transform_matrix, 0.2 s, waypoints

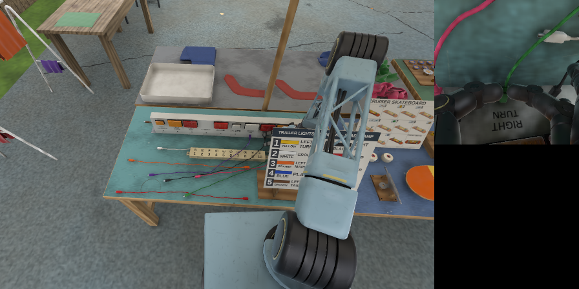R 707 -199 882, 36 20 -91, -6 98 19, 4, tips 0 -17 159, 30 95 176, 0 10 162, -30 95 176. Base. Head -2 57. Camera 9 201 1908, 55 -1 -83, -3 -100 0
matrix: -0.933 -0.057 0.356 0.707 0.014 0.981 0.196 -0.199 -0.360 0.188 -0.914 0.882; gripper: 0.004; thumb: 0.000 -0.017 0.159; index: 0.030 0.095 0.176; middle: 0.000 0.010 0.162; ring: -0.030 0.095 0.176
base: 0.000 0.000 0.000
head: -0.027 0.988

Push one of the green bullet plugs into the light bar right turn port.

matrix: -0.932 -0.117 0.343 0.707 -0.043 0.975 0.217 -0.197 -0.360 0.188 -0.914 0.880; gripper: 0.020; thumb: 0.000 -0.024 0.158; index: 0.030 0.119 0.161; middle: 0.000 0.022 0.160; ring: -0.030 0.124 0.158
head: -0.029 0.987
